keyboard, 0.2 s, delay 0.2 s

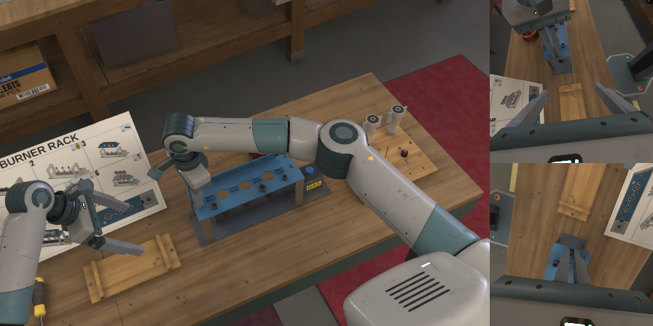R -187 1026 691, -1 100 0, -56 0 83, 10. L -328 965 581, 51 83 23, 41 0 -91, 120. Base. Camera 1162, -5 78 62, 100 6 0

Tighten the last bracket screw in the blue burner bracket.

R> e24 x10
